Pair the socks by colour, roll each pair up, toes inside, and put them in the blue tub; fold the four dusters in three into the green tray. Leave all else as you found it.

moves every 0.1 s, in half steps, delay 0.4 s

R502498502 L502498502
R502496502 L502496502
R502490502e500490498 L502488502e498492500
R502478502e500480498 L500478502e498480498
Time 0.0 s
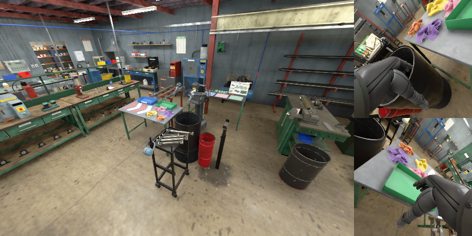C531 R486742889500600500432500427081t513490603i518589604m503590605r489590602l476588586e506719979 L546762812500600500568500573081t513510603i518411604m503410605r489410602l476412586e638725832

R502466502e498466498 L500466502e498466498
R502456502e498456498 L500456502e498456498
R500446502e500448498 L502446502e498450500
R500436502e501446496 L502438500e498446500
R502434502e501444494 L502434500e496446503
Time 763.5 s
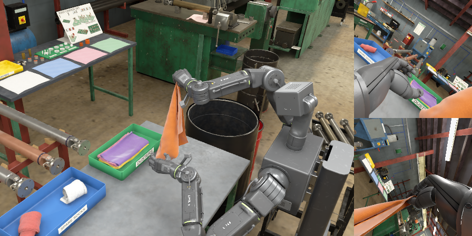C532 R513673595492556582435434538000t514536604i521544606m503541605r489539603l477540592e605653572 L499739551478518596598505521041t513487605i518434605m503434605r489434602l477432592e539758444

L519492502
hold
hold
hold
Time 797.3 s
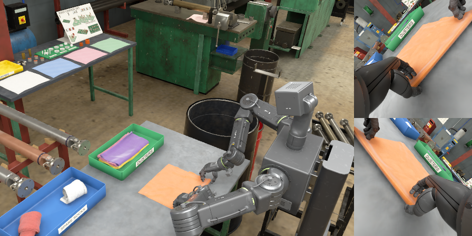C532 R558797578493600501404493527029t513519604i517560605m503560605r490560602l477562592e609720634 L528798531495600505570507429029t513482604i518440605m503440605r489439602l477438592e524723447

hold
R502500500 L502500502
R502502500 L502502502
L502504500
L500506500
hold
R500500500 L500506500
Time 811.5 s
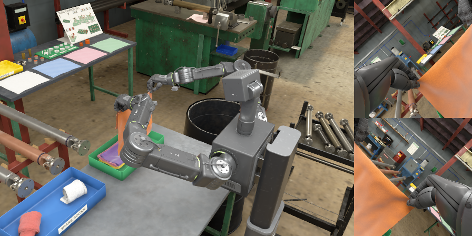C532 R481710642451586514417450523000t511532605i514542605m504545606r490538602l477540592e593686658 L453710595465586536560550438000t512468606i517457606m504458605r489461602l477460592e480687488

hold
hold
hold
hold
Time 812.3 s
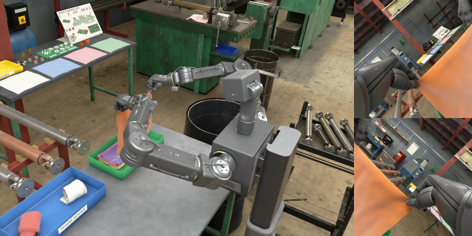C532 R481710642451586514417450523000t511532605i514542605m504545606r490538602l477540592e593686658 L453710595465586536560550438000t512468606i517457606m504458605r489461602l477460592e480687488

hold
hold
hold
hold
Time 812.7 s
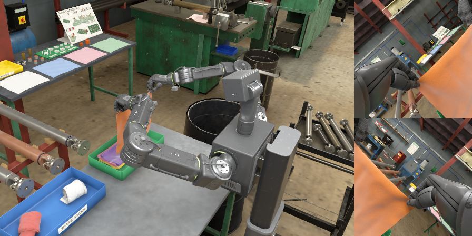C532 R481710642451586514417450523000t511532605i514542605m504545606r490538602l477540592e593686658 L453710595465586536560550438000t512468606i517457606m504458605r489461602l477460592e480687488

hold
hold
hold
hold
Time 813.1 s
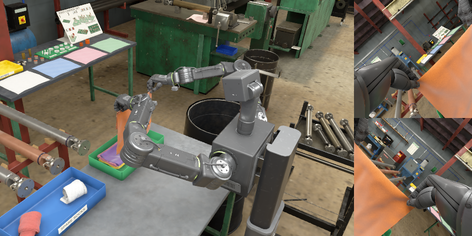C532 R481710642451586514417450523000t511532605i514542605m504545606r490538602l477540592e593686658 L453710595465586536560550438000t512468606i517457606m504458605r489461602l477460592e480687488

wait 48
R493500506 L493500506
R482500514500500502500 L484502511502500502500
R473504520 L473504518
R468506525501500504500 L468506521503500504500
R464508526501500504500 L464506524503500504500
R462508526503500505500 L464508526505500503500
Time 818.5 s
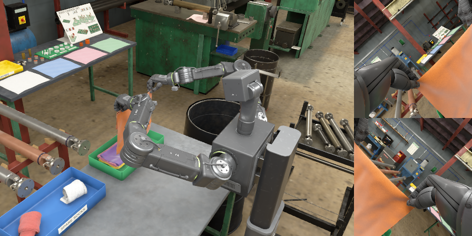C532 R481710643451586514417450523000t511532605i514542605m504545606r490538602l477540592e593686658 L452710595465586536560550438000t512468606i517457606m504458605r489461602l477460592e480687489

R461510528503500505500 L463512528505500503500
R459512529501500506500e466510495 L461514528505500505500e495512534
R459516529501500506500e464510493 L459516529e493514536
R459518529 L459516527503500505500e495514536
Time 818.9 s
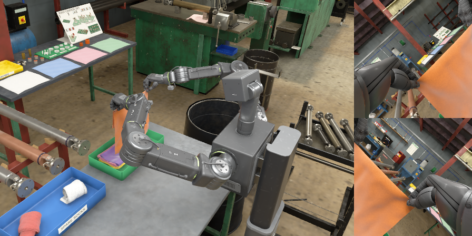C532 R475712647450586514418448523000t511532605i514542605m504545606r490538602l477540592e588688658 L446712600464585537560552439000t512468606i517457606m504458605r489461602l477460592e479689493

R461520526 L461518526
R462520526501500504500 L462522524503498504500
R466522523501502506500 L466522523
R470522523 L470524521505500503500
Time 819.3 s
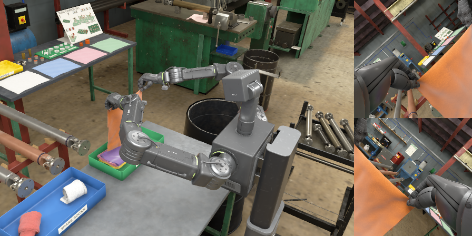C532 R468714652448584514419446522000t511532605i514542605m504545606r490538602l477540592e584689657 L440714604462584539559554440000t512468606i517457606m504458605r489461602l477460592e478691497

R473522518 L473520518
R479520517503500504500 L477518515
R486512509 L485512507
L495506503
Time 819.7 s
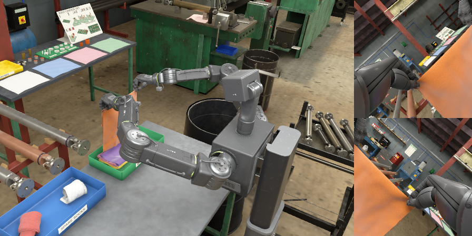C532 R461718657446583515420444522000t511532605i514542605m504544606r490538602l477540592e578692656 L433718609461583539558556441000t512468606i517457606m504458605r489461602l477460592e477694503

hold
hold
hold
hold
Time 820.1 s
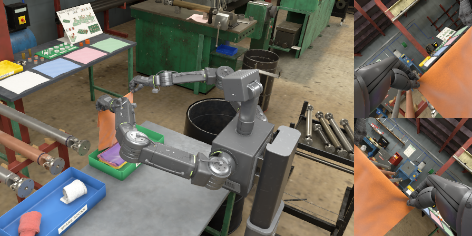C532 R456721660445582515421443522000t511532605i514542605m504544606r490538602l477540592e574695656 L428721612460582541557557441000t512468606i517457606m504458605r489461602l477460592e476697506

L502498498
hold
hold
hold
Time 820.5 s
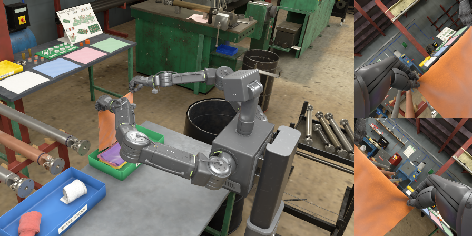C532 R456721660445582516421442522000t511532605i514542605m504544606r490538602l477540592e574695656 L428721612460582541557557441000t512468606i517457606m504458605r489461602l477460592e476697507

R502510498497500496500 L502512498498498498500
R502524498496500493500 L500524498495498497500
R502536498496500491500 L500536498495500495500
R504538497498500490500 L503538495494500493500
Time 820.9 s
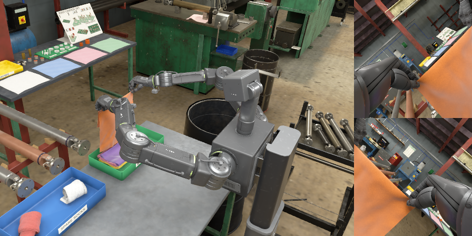C532 R456722660445582516421442522000t511532605i514542605m504544606r490538602l477540592e574695656 L428721612460582541557557441000t512468606i517457606m504458605r489461602l477460592e476697506

R513536491498500490500e496500499 L513538491492500491500e500504502
R525534483498500488500 L525534485492500491500e500498492
R540532475496500489500 L538532476490500492500
R547534472495500487500 L549532470490500492500
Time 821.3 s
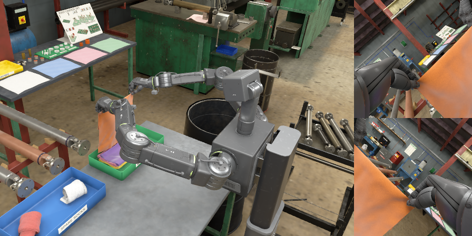C532 R456725660447584514419445523000t511532605i514542605m504544606r490538602l477540592e573696656 L428725612461583539558555440000t512468606i517457606m504458605r489461602l477460592e476698507

R549534470495500487500 L551536469490500492500
R547538470497500486500 L547538472490500490500
R545540470497500486500 L545540472490500490500
R545540472497500484500 L545540472489500488500
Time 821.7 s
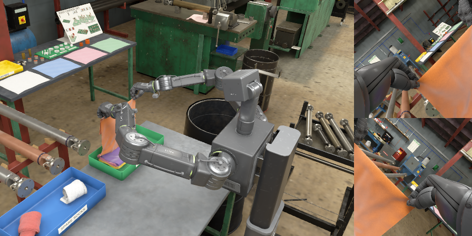C532 R459732658453587513416451524000t511532605i514542605m504544606r490538602l477540592e575696656 L431731610465587535561550438000t512468606i517457606m504458605r489461602l477460592e476699506

R545540472495498485500e515498505 L545542472490500490500e500500490
R545540472495498485500 L544542475490500490500
R541540473495500487500 L542540475490500490500
R540542475498500488500 L540540475490500490500
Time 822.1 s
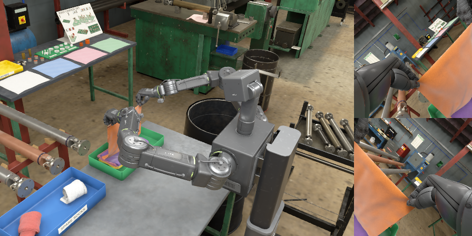C532 R468738653459591511413458525000t511532605i514542605m504544606r490538602l477540592e579697658 L439738605470590530563543436000t512468606i517457606m504458605r489461602l477460592e475700502

R536540478498500490500 L538540478492500491500
R536540478498500490500 L536540478493500493500
R532536479498500490500 L533536481493500493500
R530534479498500490500 L531534481493500493500
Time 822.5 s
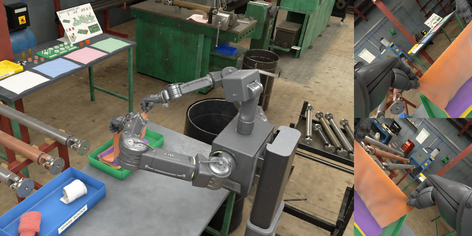C532 R475745649467594509409466525000t511532605i514543605m504544606r490538602l477540592e583697660 L447745601475594525566535433000t512468606i517457606m504458605r489461602l477460592e475700499

R527532482496500493500 L527532482
R523528485497500495500 L523528485495500495500
R516518491499500496500 L516518489
hold
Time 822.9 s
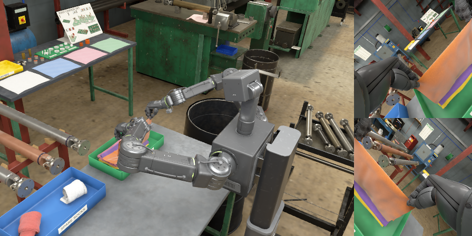C532 R481753645473596508408472526000t511532605i514543605m504544606r490538602l477540592e585699661 L453753597479596520567529432000t512468606i517457606m504458605r489461602l477460592e475702498

R504500497500500498500
hold
hold
hold
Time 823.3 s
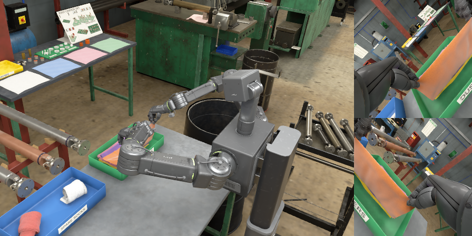C532 R485758643476597506407475526000t511532605i514543605m504544606r490538602l477540592e586701662 L457758595482597517568525431000t512468606i517457606m504458605r489461602l477460592e474704497

hold
hold
hold
hold
hold
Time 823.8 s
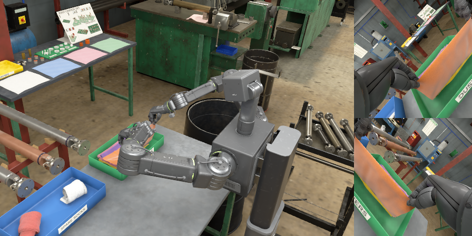C532 R486758643477597506407476526000t511532605i514543605m504544606r490538602l477540592e586701661 L457758595483597517568524431000t512468606i517457606m504458605r489461602l477460592e474704497

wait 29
R500500498 L500500500
R492504502500500502500e487500497 L493504504
R483510508501498504500e483500495 L485510507502502502500
R476514511503498504500e476506495 L476514511
R470518514503500505500e477514497 L470518514505500503500
R469520517 L467520517505500503500
R465522517501500506500 L467522519505500505500e499516523
R465526519501502506500 L465526519505500505500
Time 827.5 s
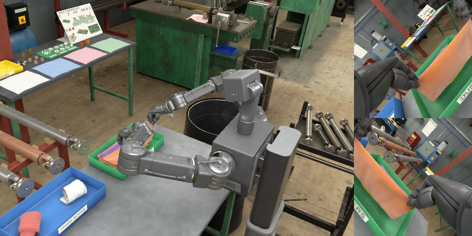C532 R484759644476597506407475526000t511532605i514543605m504544606r490538602l477540592e585701661 L455759596482597518568525431000t512468606i517457606m504458605r489461602l477460592e474704497

R464528522504502507500 L464528522505498505500
R462532522504502507500 L461530520505498505500
R462534522504502507500 L462532522505498505500
R462536522502504510500 L464536522507496507500
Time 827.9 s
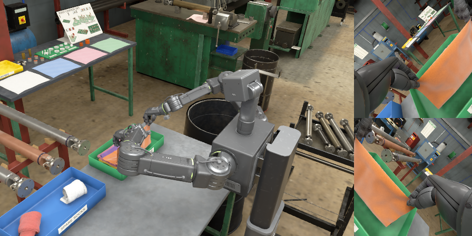C532 R478763647474596507407473526000t511532605i514543605m504544606r490538602l477540592e580703660 L450763599481596520567528431000t512468606i517457606m504458605r489461602l477460592e474707500

R466536521502504512500 L463536520508496509500
R465538519504504511500 L465538519508496509500
R467538519504504511500 L467538517508494509500
R469538517504506511500 L471538518508494509500e506542529
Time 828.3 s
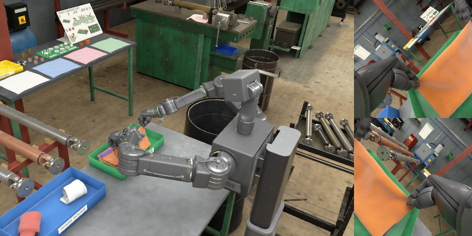C532 R471769651470595509409469526000t511532605i514543605m504544606r490538602l477540592e575708659 L442768603478595522567531433000t512468606i517457606m504458605r489461602l477460592e474712504

R473536516504506511500 L473538516508494509500e508540527
R477534515504506511500 L475536515508496509500e508538529
R478532513504506509500 L478532513508496509500
R480532512502504508500 L482530510506494507500
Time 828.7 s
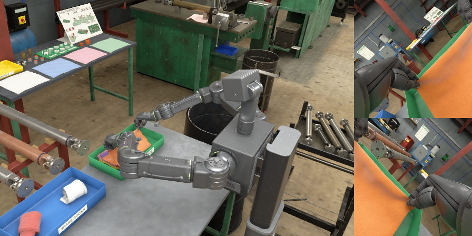C532 R464775655465593511411463528000t511532605i514543605m504544606r490538602l477540592e571716658 L436775607473593526567537436000t512468606i517457606m504458605r489461602l477460592e474719508

R483528508502504508500 L483526508505494505500
R491518506 L489518504
hold
L502500500500500502500
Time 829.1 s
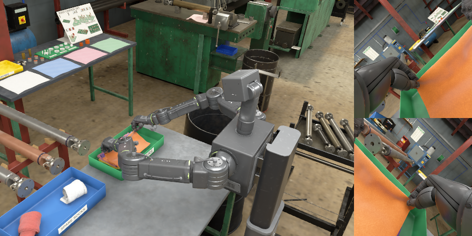C532 R459781658460590515415457530000t511532605i514543605m504544606r490538602l477540592e568724656 L431781610468590529567543440000t512468606i517457606m504458605r489461602l477460592e475725513

R502498498
hold
hold
hold
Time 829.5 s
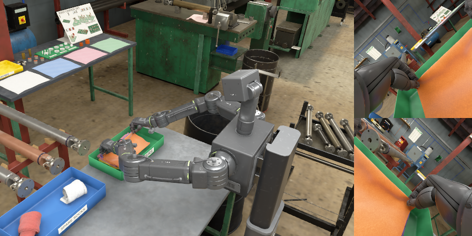C532 R457785659458589515416455531000t511532605i514542605m504544606r490538602l477540592e566729654 L429785611466589530568545442000t512468606i517457606m504458605r489461602l477460592e476729515

R502500498502502502500e493500495 L502500498502500502500
R502502498503502504500t503518493i502490496m500496497r500503500l499503500 L501502496503500504500t502483493i500509496m500502498r500498501l499498500
Rt502505497i503501499m500504498r499509501l498510501 Lt501495497i501499499m500494500r499490501l499492501
R502502498t501494499i502511501m500510500r500516500l499514501 L499502496t500507499i501489500m500488500r499487501l500484500
R502500498503500504500t501490499i502514500m500511500r500515500l500514500 L500500500503500504500t500511499i500487500m500487500r500486500l500486500
